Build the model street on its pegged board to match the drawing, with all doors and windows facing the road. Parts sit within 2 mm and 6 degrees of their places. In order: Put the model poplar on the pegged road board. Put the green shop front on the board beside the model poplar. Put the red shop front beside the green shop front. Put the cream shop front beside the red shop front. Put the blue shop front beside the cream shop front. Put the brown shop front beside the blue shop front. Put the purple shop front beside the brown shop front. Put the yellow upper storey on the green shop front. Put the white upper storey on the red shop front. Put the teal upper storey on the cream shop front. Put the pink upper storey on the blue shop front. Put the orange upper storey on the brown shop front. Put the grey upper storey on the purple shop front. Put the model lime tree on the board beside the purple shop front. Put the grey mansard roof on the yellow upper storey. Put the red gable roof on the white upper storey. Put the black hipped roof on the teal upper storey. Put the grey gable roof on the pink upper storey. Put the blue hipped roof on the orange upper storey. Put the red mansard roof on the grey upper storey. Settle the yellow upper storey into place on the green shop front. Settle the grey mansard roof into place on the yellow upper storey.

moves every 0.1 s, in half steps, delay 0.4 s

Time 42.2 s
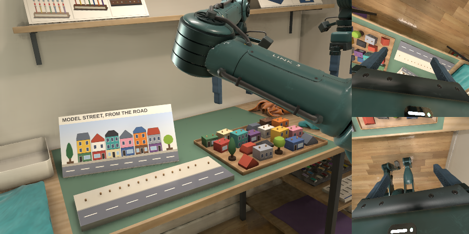C519 R621551461501600500581500559110e695507465 L536552435500600500419500442110e509510366

hold
B503498496
B511494484
B523488468
B534481454
B542476442
B548472433
B552469427
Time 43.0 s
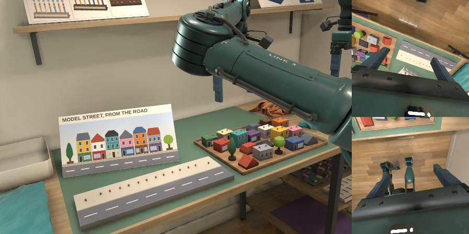C519 R623550462501600500582499558110e696507466 L537552438500600501418500443110e509510370

B553468425
B550470427
B545473435
B539477445
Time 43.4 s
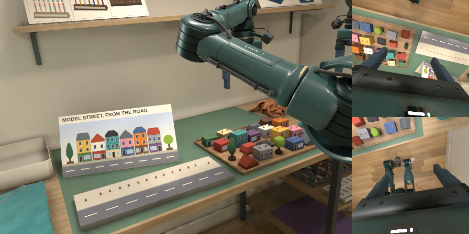C519 R640550483501600500591500542110e711507472 L552552475500600500409500459110e511510407

B530483458
B519489472
B508496487
hold
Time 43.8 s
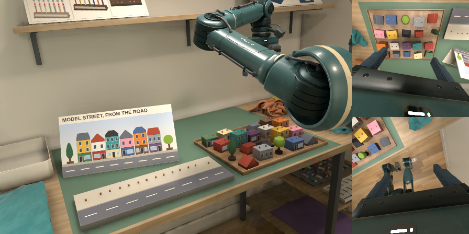C519 R664551502500600499597500522110e731508476 L576552512500600500402500478110e523510454

hold
hold
hold
hold
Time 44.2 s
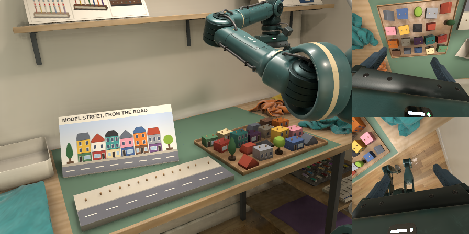C519 R674551507500600499599500516110e740508477 L586552523500600500401500485110e531510474

hold
R501500502 L485516489500510500460
R504500502500502503500 L471534475500520500460
R506500500 L458546467500528500460
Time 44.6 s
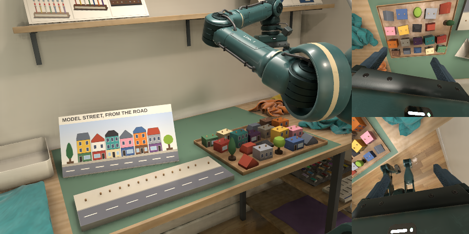C519 R673551507500600499599500516110e740507477 L586552522500600500401500485110e530510473

R504500499500502503500 L457548466500534500460
R506500500500502503500 L458546467500536500460
R507500502500504503500 L461544467500536500460
R507500502500504503500 L464540470500536500468
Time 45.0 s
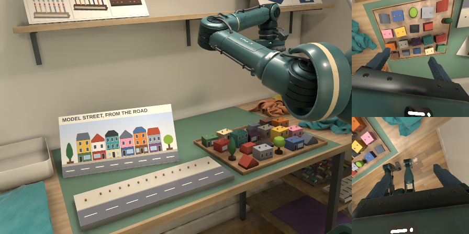C519 R673551507499600499599501515110e740508476 L582556519500600500400500494092e526512471

R508500501500504503500 L464540470498536501500
R508500501498504504500 L465538472497536500500
R508500501498504504500 L466538473500536500500e471516467
R508500501 L466538473500536500500e470520465
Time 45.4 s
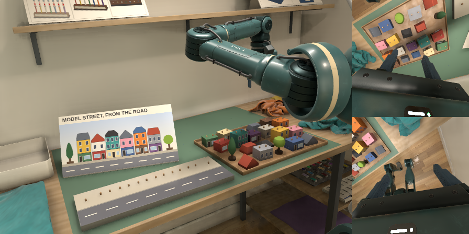C519 R675551507498600499599502513110e742509475 L574565513500600501401500516061e517518465

R508500501500504503500 L465538472500536500500e473522465
R508502501500504503500 L465538472500536500500
R508502501498504504500 L466538473500536500500
R508500501498504504500 L465540472498536501500
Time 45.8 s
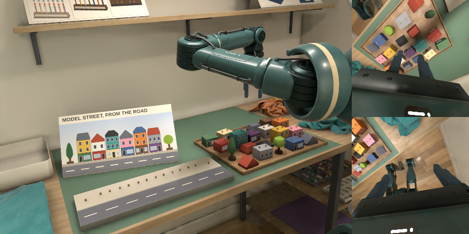C519 R676551507495600498599506510110e744511474 L566574507500600500411500545038e510524459

R508500501500504503500 L464540470498536501500
R507502502500502503500 L461542467500536500500
R506500500500502503500 L458544467500536500500
R506500500500504503500 L454548463500536500500
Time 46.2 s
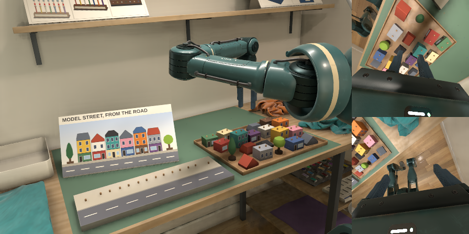C519 R678551507492600498599508507110e745513473 L559582501500600500425500566038e504528451

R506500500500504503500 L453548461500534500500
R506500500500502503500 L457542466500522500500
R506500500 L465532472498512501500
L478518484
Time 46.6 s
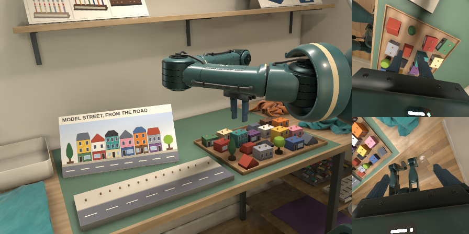C519 R680551507490599498599510505110e747514471 L550591495500600500445500584038e499534442

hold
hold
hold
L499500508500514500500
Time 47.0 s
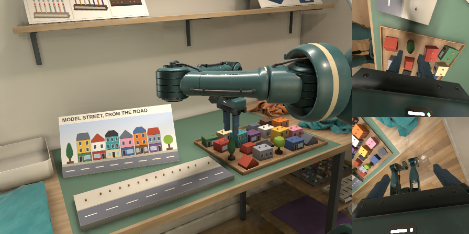C519 R681551507488599498599512504110e748516470 L542599488500600500458500591038e496538430

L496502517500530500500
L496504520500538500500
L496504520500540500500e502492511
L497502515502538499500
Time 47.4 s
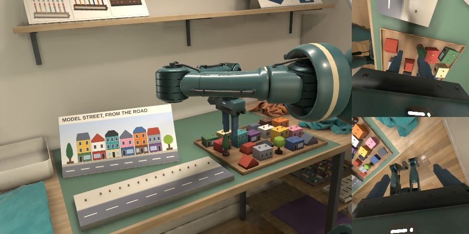C519 R681551508488599498599512504110e748516470 L542599488500600500458500591038e495538429

L497502515502538499500
L496504514500538500500
L496502514500538500500
L496502514500538500500
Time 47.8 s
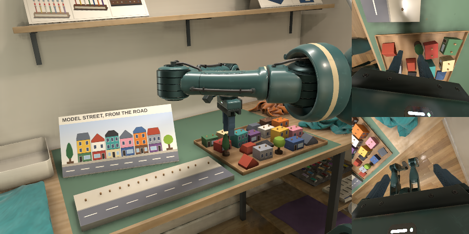C519 R681551508488599498599512504110e748516470 L541600492500600500484500599038e496538432

L498504513500538500500
L496506511500538500500
L496506511500538500500
L498508510500538500500
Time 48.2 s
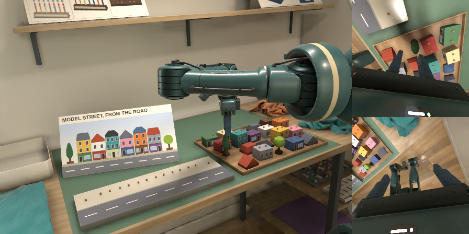C519 R681551508488599498599512504110e748516470 L540600495500600500512500599038e496538434

L498512507500538500500
L500516503500538500500
L500518500500538500500
L500526500500534500500e501502504
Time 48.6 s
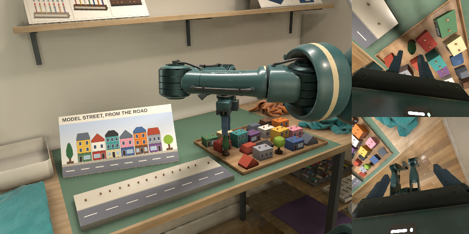C519 R681551507488599498599512504110e748516470 L540601497500600500539500592038e497538436

L499534498500528500500e502504506
L499550498500518500500e502508506
L500560500
R500500500 L500552500
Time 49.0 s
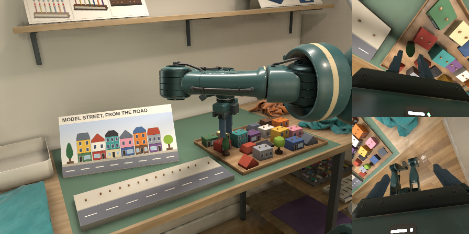C519 R681551508488599498599512504110e748516470 L540605498500600500562500578038e497539437

L502538499
L500518500
L500506500
hold
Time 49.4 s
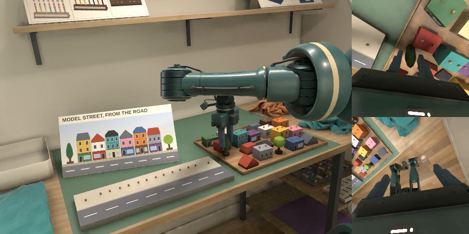C519 R681551508488599498599512504110e748515470 L540615498500600499570500571038e498541438

L500500500500500500462
hold
hold
hold
hold
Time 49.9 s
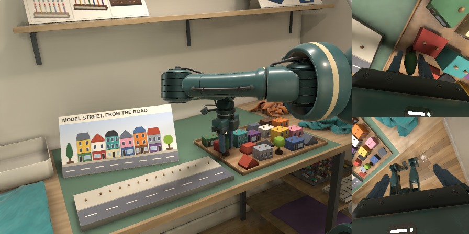C519 R681551507488599498599512504110e748515470 L540619498500600500570500571038e498542439

hold
L500472500500498500500
L499442498500494500500
L495414497500488500500
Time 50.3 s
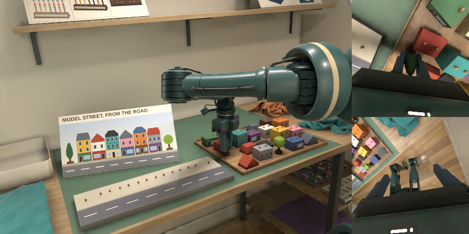C519 R681551507488599498599512504110e748515470 L540619498500600499570500571026e498542439

L485404492500482500500
L459414477500478500500
L432436458500476500500
L412464447500474500500
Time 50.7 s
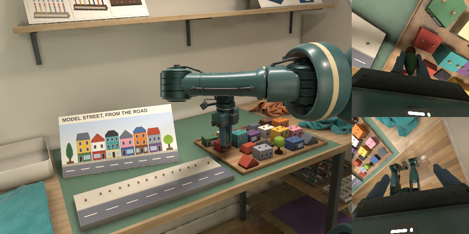C519 R681551507488599498599512504110e748515470 L539613498500600500569500573026e497541438

L402484442500474500500
L399496439498472501500
L401498440498470501500
L399498439498468501500
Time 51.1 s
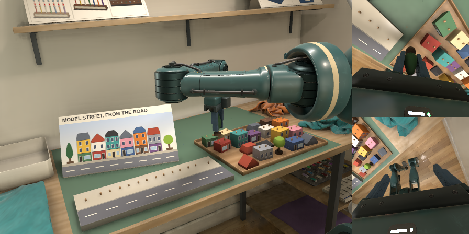C519 R681551507488599498599512504110e748516470 L529595492500600501556499583026e495538427

L401498440498470501500e512514429
L401498440498468501500e516518439
L401496440500468500500
L401496440500468500500
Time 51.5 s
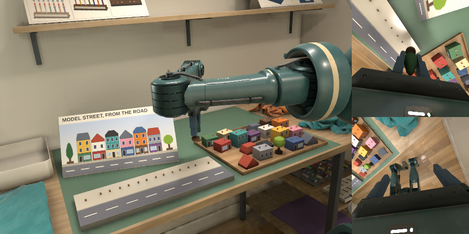C519 R681551507488599498599512504110e748516470 L508594480500600500537500593026e494540407

L401498440498468501500
L401498440498468501500
L399496439498468501500e509508479
L402496439498470501500e507512486
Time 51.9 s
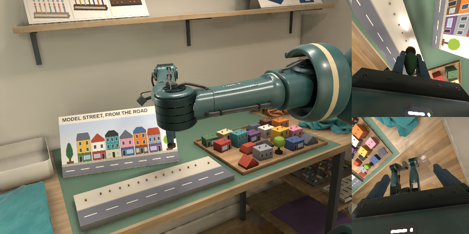C519 R681551507488599498599512504110e748516470 L488593467501600500515500599026e497543394

L399496439500470503500
L399498439498472501500
L401500440498474501500
L402510442500474503500
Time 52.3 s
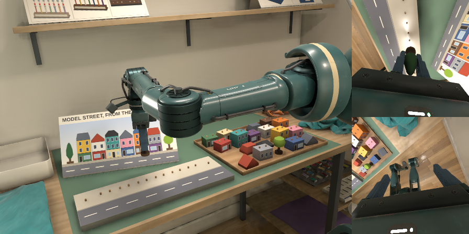C519 R681551507488599498599512504110e748516470 L470593456501600500495500600026e499544388

L406526446500476503500
L420552456500480503500
L438572469498482501500
L459570480500488503500
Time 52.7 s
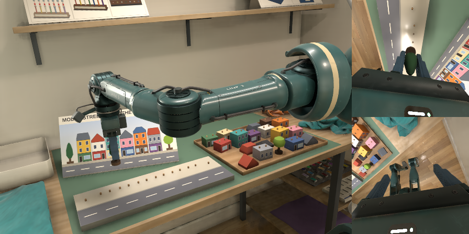C519 R681551507488599498599512504110e748516470 L446592442501600500472501596026e499544388

L475554490500494503500
L488532495
hold
hold
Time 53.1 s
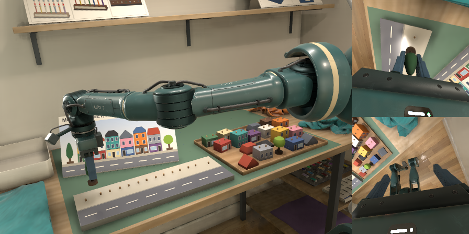C519 R681551507488599498599512504110e748516470 L431604434501600500458501591026e496543396

hold
L491504502
L483508502500502500500
L483510502
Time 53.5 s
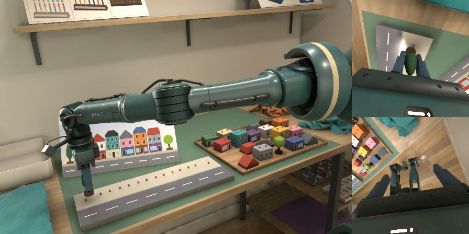C519 R681551507488599498599512504110e748516470 L429610433500600500457500590026e495542400

L486508502501502502500
L492510499
L497514500
L500518500
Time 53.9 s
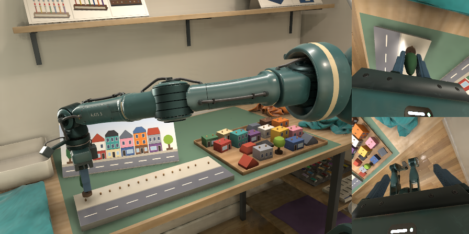C519 R681551507488599498599512504110e748516470 L427611433500600500458500591026e495542403

L500520500
L499514498
hold
hold
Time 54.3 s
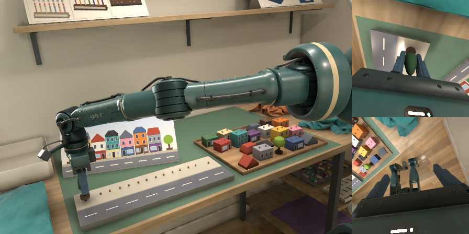C519 R681551507488599498599512504110e748516470 L426613433500600500458500591026e494542406

hold
hold
L500500500500500500513
hold
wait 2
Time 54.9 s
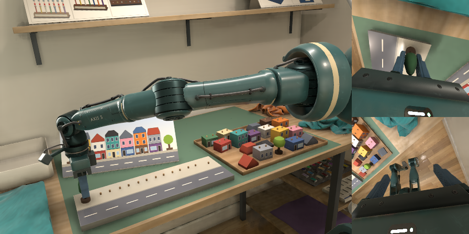C519 R681551507488599498599512504110e748516470 L426616433500600500458500591026e494543408

L500486500500500500515
L501462502
L503432503
L501408502
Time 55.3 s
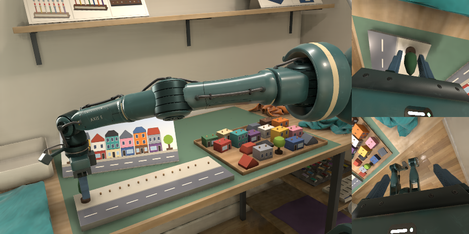C519 R681551507488599498599512504110e748516470 L426616433500600500458500591039e494543408

L503394503
L508390509
L527404525499500498500
L551422546
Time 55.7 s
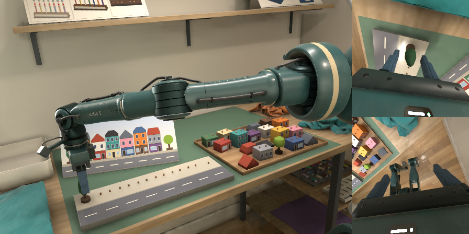C519 R681551507488599498599512504110e748516470 L426608433500600500459500591054e495542404

L568446563e506510482
L580466574500502500500e504512486
L585480580e503508495
L585486580500502497500
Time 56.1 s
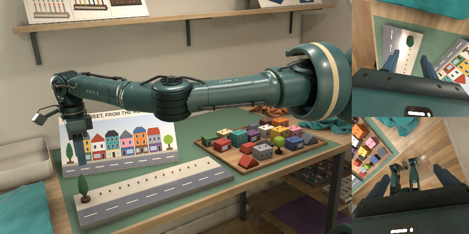C519 R681551507488599498599512504110e748516470 L428586435500600501459499591054e495541402

L588488580
L589490582500502497500
L588488580
L588488580
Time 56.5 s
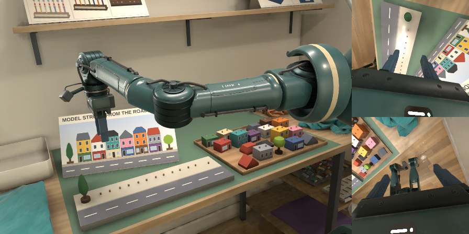C519 R681551508488599498599512504110e748516470 L443577449499600500459499591054e496543398

L588488580500502497500
L587486579
L587486579502502499500
L587486579e500476555
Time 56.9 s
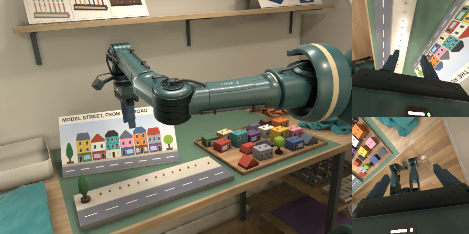C519 R681551507488599498599512504110e748516470 L461575465499600500460500592054e495541401

L585486577500502500500e501472560
L585484577500504500500e505466567
L585486577e509470572
L585484580
